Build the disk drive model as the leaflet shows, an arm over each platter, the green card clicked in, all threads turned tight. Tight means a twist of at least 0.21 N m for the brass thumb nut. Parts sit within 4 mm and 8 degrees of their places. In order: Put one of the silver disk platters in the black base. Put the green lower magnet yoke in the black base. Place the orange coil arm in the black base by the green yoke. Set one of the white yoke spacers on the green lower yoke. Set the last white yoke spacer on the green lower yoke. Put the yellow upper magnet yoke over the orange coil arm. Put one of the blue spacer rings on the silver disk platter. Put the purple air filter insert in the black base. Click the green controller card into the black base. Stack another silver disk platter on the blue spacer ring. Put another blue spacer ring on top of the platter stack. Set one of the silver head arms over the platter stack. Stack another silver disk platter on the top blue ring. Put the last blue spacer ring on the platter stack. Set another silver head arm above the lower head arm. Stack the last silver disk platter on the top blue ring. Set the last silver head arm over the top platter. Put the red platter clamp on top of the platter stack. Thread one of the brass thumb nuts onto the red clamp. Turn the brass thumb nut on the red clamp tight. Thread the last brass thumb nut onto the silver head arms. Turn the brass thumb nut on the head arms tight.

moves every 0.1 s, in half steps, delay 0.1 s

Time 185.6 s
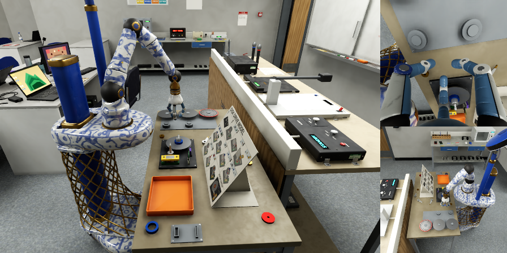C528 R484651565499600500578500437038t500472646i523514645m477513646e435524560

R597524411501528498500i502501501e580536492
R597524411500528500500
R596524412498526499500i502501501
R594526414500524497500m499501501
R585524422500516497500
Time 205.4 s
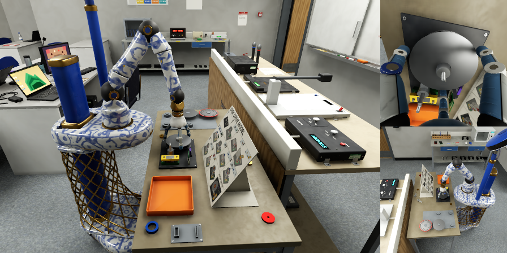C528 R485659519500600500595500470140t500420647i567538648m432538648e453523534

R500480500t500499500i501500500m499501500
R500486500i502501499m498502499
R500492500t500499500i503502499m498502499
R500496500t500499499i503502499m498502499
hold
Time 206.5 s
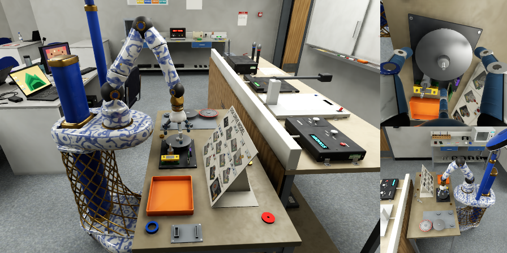C528 R485651515500600500595500470125t500430647i561535647m439535647e447519532

R493484384t500505500i489494500m511494500e509498451
R487486369500504500500t500505500i489494500m511494500
R484490367497506500500t500506500i490494500m510494500
R482492368497506500500t500507500i490494500m511494500
R480494369497504500500t500508500i489494500m511494500
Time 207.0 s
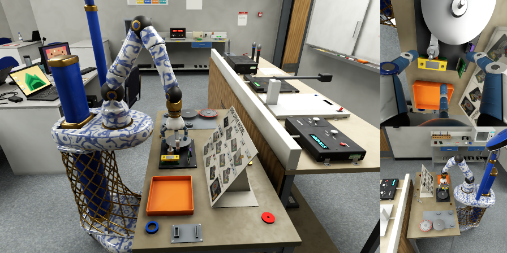C528 R483647481500600501594500466092t500440647i545526647m456526647e450519516

R477496369499504502500t500509500i490494500m510494500
R476500370499506502500t500509500i491495500m505497500e526524436
R475504368t500509500i496497500m504497500e527530432
R474506369498504499500t500510500i497498500m504498500e523534426
R474510369498506499500t500508500i499500500m501500500e517538421
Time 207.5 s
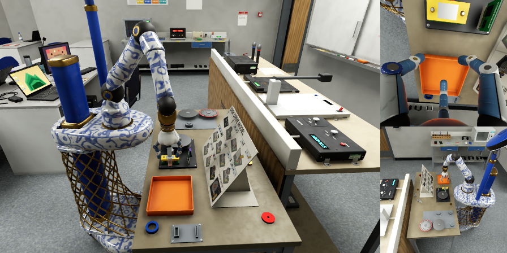C528 R478647450500600501593501463069t500453647i534520647m465520647e456526498

R474516369497506500500t500506499i490494498m509495498e515546417
R477520372497504500500t500502500i499499500m501499500e512552418
R480524371498504499500t500503500i498499500m502498500e509558415
R483530371498506499500t500503500i503502501m497501501
R486536376
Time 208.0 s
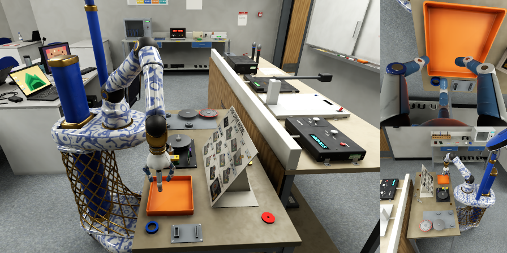C528 R471653413500600501591501458057t500461647i531518646m469518646e459541475

R489538389496504499500i502501500
R494536408
R499530438
R502522466498500499500
R503512487
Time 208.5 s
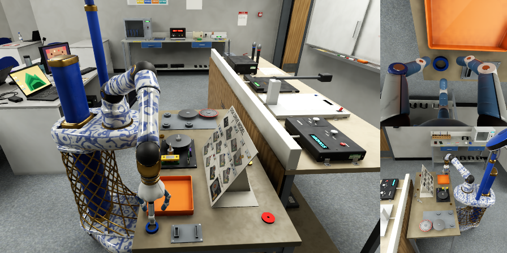C528 R470661392500600501590501456059t500462646i532519646m468518647e458557460

R502504497
hold
hold
hold
R494510495
R489522491
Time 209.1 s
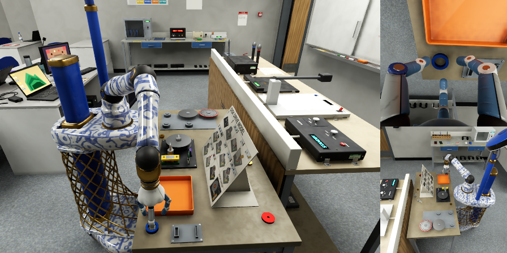C528 R470662391500600500590500456059t500462646i532519646m468518647e457558459

R489536491
R492546494
R495542496
R498530499
hold
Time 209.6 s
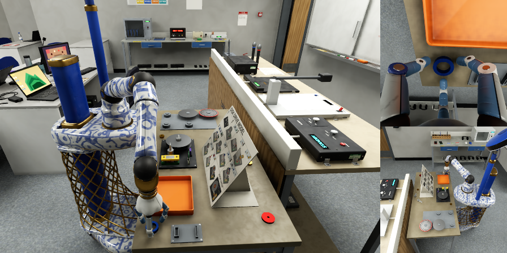C528 R468672389500600500590500456059t500462646i532519646m468518647e457564455

hold
R500504500500502500500m500501500
hold
Ri500501501
Rt500502500i498500501m502499500
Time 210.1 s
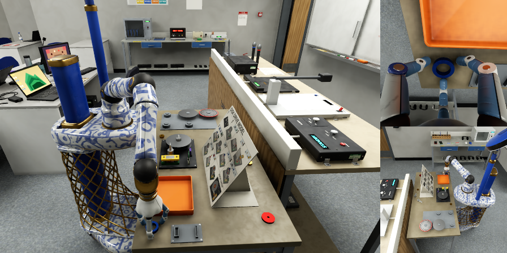C528 R468673389500600500590500456059t500463646i533518646m468518646e457564455

Rt500505500i496498500m504498500
R500502500
Rt500505500i496498500m504498500
Rt500505500i496498500m504498500
Ri496498500m504498500
Rt500504500i496498500m504498500
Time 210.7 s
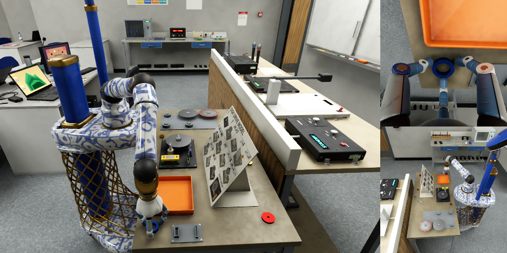C528 R468673389500600500590500456046t500470646i528516646m474515646e457564455

Rt500505500i496498500m504498500
Ri496498500m504498500
Rt500502499i498499499m502498499
R502498501t500505498i493496498m508495497
R500480503t500509496i488493495m513492494
R501456508t500511496i486493495m514492494e505470519
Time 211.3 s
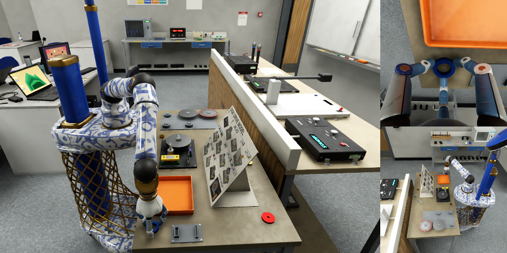C528 R468671389500600500590500456040t500472646i525514646m476514646e457563456

R508430532i487493495
R517418559
R520424590
R521440611m512492495
R522454623
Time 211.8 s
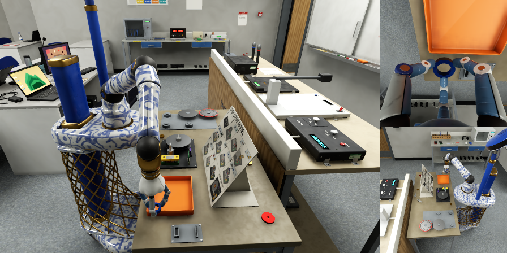C528 R471655404501600499590499456040t500473646i525514646m477514646e459543472

R520462626e502432594
R517466629
R516472631
R516474631502502501500
R516478631
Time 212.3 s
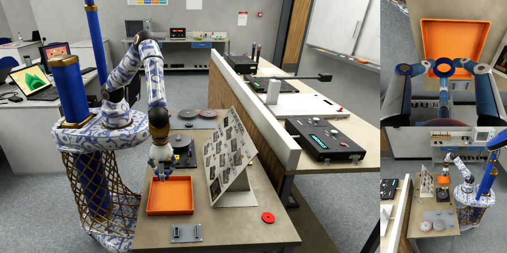C528 R476645440501600499589499455040t500473646i525514646m476514646e455526496

R515480632
R515482632
R515484632503502500500e463470575
R515488635
R516492633
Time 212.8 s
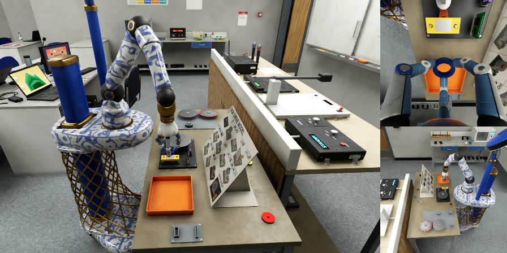C528 R479641474501600499589499454040t500473646i525514646m476514646e445516516

R516496633
R518502632
R520510631
R519520620
R520528606
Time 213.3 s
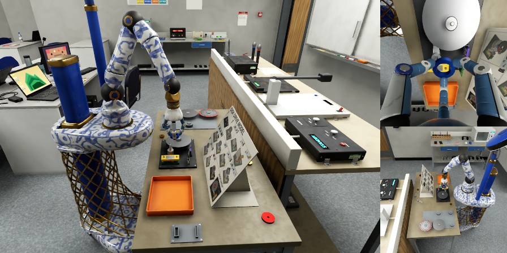C528 R483642505500600499589499454040t500473646i525514646m476514646e439514530

R515536574503500500500
R510542542
R506540515e538522513
R502534504e532518505
R500520500
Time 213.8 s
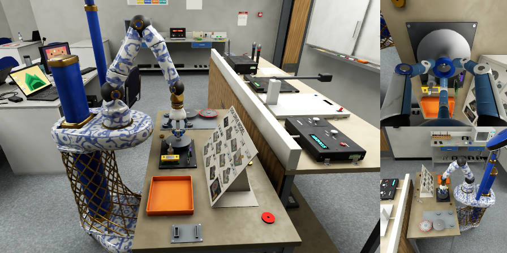C528 R485651519500600499589500454040t500473646i525514646m476514646e447520536

hold
hold
hold
R499502502
R498504503
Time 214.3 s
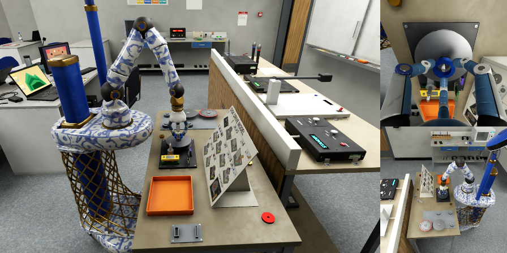C528 R485653519500600500589500454040t500473646i525514646m476514646e448520536

R499506502
R500508500
R501508498
R500508500
hold
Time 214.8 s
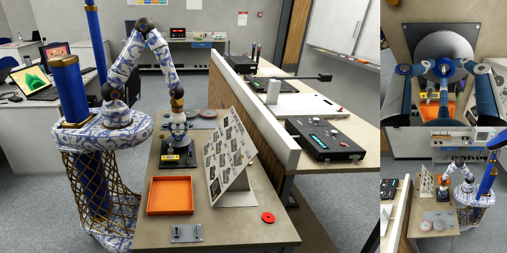C528 R485655519500600500589500454040t500473646i525514646m476514646e450521536

hold
hold
R500502500
R500504500
hold
hold
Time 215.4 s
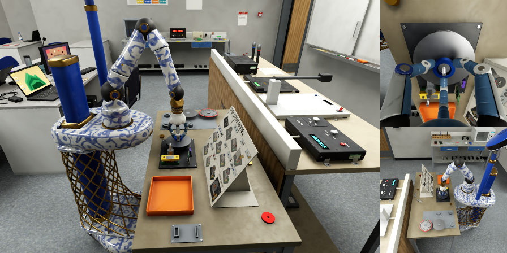C528 R485656519500600500589500454040t500473646i525514646m476514646e450521536

hold
R500508500
R500514500
R500512500
hold
hold
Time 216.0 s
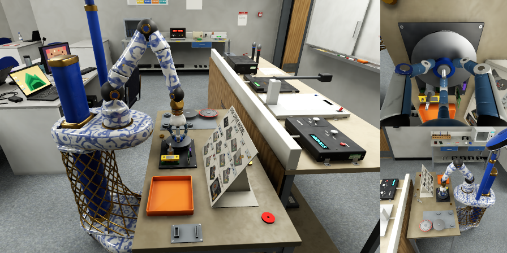C528 R485658519500600500589500454040t500473646i525514646m476514646e452523535

hold
Rt500505499i493496498m506496498
R500498500t500501500i499500500m501500500
Rt500499500i501500500m499500500
R500496500t500498500i501501500m499501500
R500492500i502501500m498501500
R500486500t500497500i502501500
R500476500t500495500i504503500m495503500
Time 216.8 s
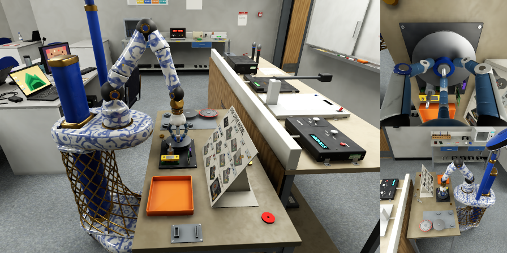C528 R485656519500600500589500454046t500470646i527516646m474515647e451522535

R500466500t500495500
R500454500t500496500
R500446500
R500454500i501500500
R500470500
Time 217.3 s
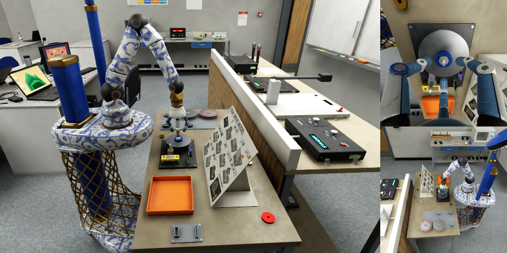C528 R485644519501600500589499454055t500464647i531518646m469518647e440516535

R500488500
hold
hold
B501503500
B506512500
B513525500
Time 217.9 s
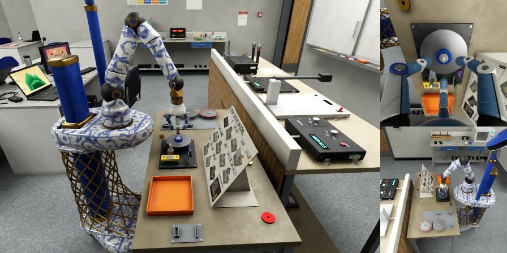C528 R485643519500600500589500454056t500464647i531518646m469518647e440515537

B519537500
B523546500
B526552500
B527554500
B527553500
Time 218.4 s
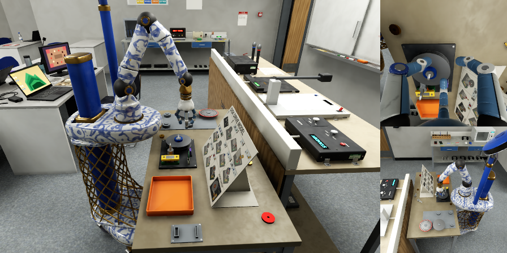C528 R500644540500600500589500454056t500464647i531518646m469518647e456515558

B525549500
B520539500
B513527500
B506513500
hold
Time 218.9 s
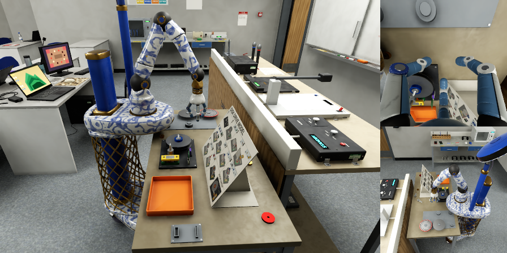C528 R513644558500600499589500454056t500464647i531518646m469518647e467515574

hold
hold
hold
hold
hold
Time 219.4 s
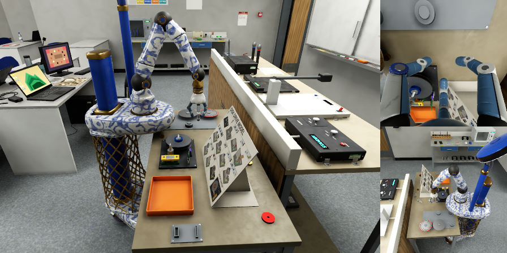C528 R513644558500600500589500454056t500464647i531518646m469518647e467515574

R514492498500498500500t500504500i496498500m504498500
R528484497500490500500t500505500m504497500
R548474495500468500500t500505500i496498500m504497500
R562464493500446500500m503498499
R572454491500428500500t500507498i490494497m510495497
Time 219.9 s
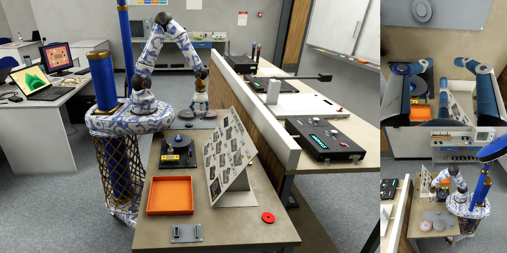C528 R520640558500600500595500468046t500469647i527516646m473515647e469516573

R573448489500420500500t500501500i498499500m502499500
R572446483500414500500t500505498i494496498m506496498
R570446479500414500500t500498501i503502501m496502501
R566446476500416500500t500498501i503502501m497502501
R565446473498416499500
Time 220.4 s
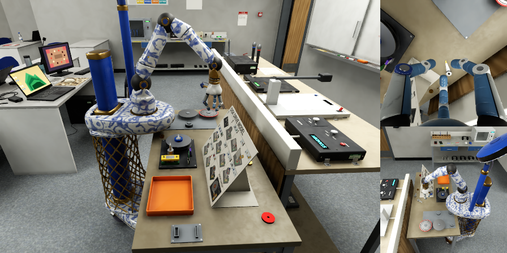C528 R539626554500600500592500540037t500473646i523513645m477513645e474517567

R565448467498416499500e527514483
R564450462498414499500
R564452459500414500500
R561454452500414500500
R560462448500416500500
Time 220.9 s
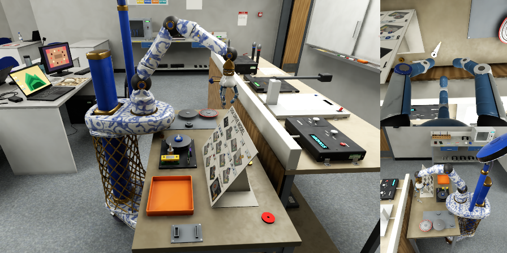C528 R556613545500600500538500593042t500471647i525515646m475515646e482522560

R561466443498416499500
R560476438498414499500
R560484435500414500500
R556498432500414500500
R552512432498418499500
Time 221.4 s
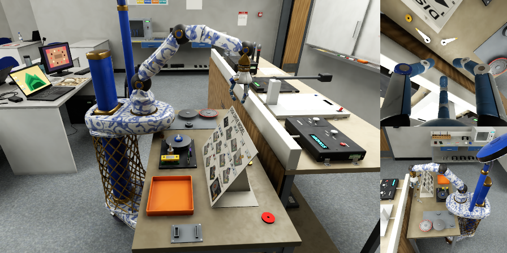C528 R571606529499600500462499593042t500471647i525515646m475515646e495533548

R543528440500430497500
R534538451501446498500
R522538469498466499500
R510532485498486499500
R502518497
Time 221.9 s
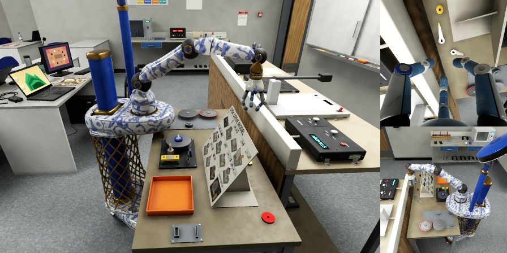C528 R580613517499600500423499564042t500471647i525515646m475515646e503545539

hold
hold
hold
R502512494
R504532488e510514500
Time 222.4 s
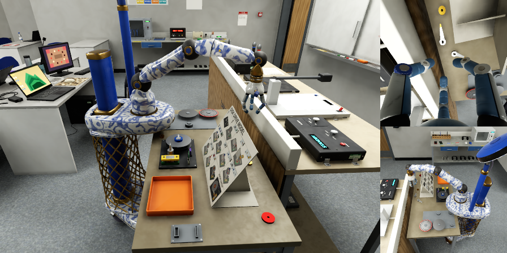C528 R581616516500600500423500564042t500471647i525515646m475515646e503545539

R504562488
R503584493500502500500
R501596496
R501598498
R500600500
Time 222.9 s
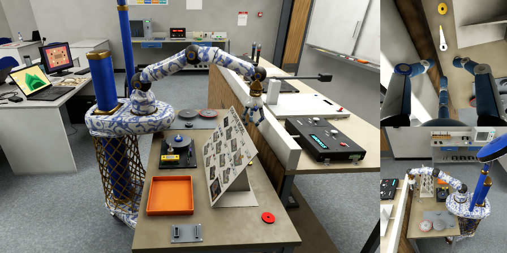C528 R582639515499600500424499565042t500471647i525515646m475515646e507552538

R500600500
R500594500
R500586500
R500564500
R500540500
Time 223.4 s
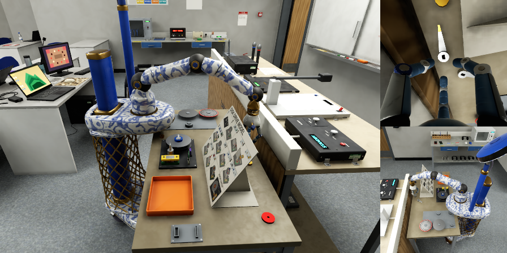C528 R582660515499600500424499565042t500471647i525515646m475515646e511563536

R500518500
hold
hold
hold
R500510500
R498524499
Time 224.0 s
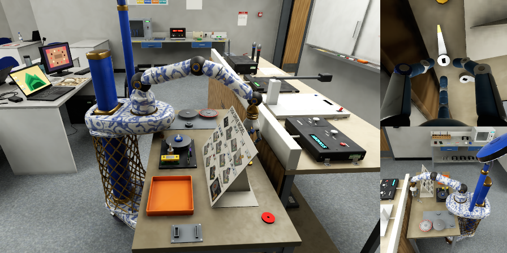C528 R582663515500600500424500565042t500471647i525515646m475515646e512564536

R498538499
R500546500e507528503
R500540500e509526505
R500526500
R498512499
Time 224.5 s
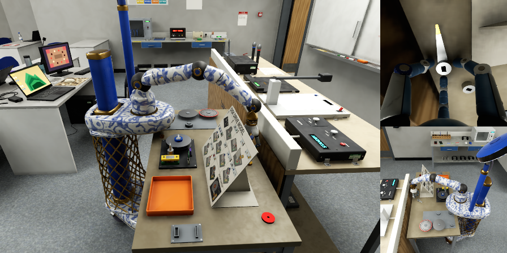C528 R582672514500600500424500565042t500471647i525515646m475515646e514570536

hold
hold
R500502500t500503500i498499500m501499500
R500500500t500505500i496498500m503498500
Rt500505500
Rt500505500i496498500m503498500
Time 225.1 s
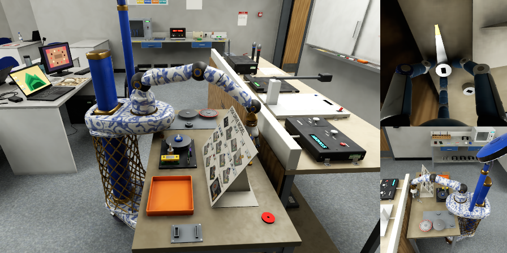C528 R582672514500600500424500565035t500475647i522513646m477513646e514570536

Rt500505500i497498500m503498500
Rt500505500i497498500m503498500
Rt500505500i496498500m503498500
Rt500500499i501500500m504498500
Rt500504498i496497498m504498498
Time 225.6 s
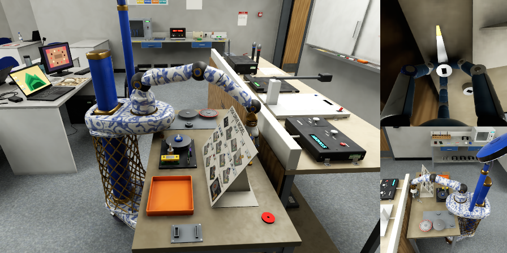C528 R582672514500600500424500565029t500479647i520512647m480512647e514570536

R500498500t500508496i491494495m509495495
R500478500t500512495i486492493m513493494
R500450500
R497416500m512493495
R498390499t500510496
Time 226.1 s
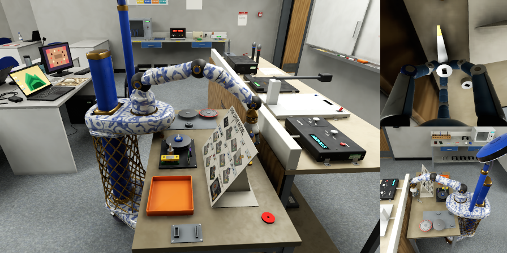C528 R581663515500600500424500565026t500481646i519511646m481511646e512564537

R500372500500500500500
R500366500
R500362500
R498364499
R497368500500506500500e484466510
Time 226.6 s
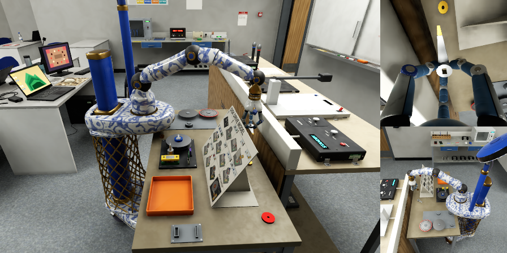C528 R582629514501600500424501565026t500481646i519511646m481511646e505549538

R493378499502514501500
R477388500502538501500
R458396495500562503500
R432410489500576500500
R413430484500578500500
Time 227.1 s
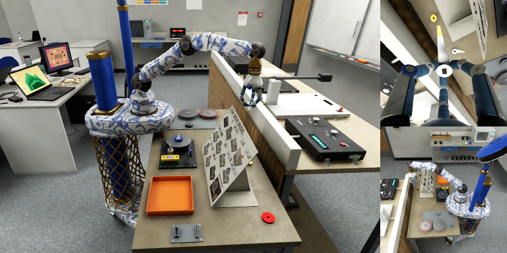C528 R573601513501600500454501589026t500481646i519511646m481511646e496536541

R396454476502582501500
R391478469502580501500
R391500467500580503500
R391514467500580503500
R391526467502580501500
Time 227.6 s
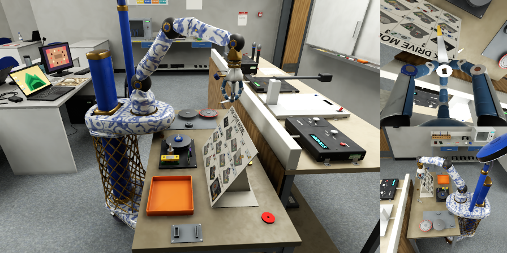C528 R546596506501600500525500597026t500481646i519511646m481511646e476519546

R393536468502580501500
R394544469500580503500e454476512
R399548473500580503500e463482511
R402554475500580503500
R402558478500578500500
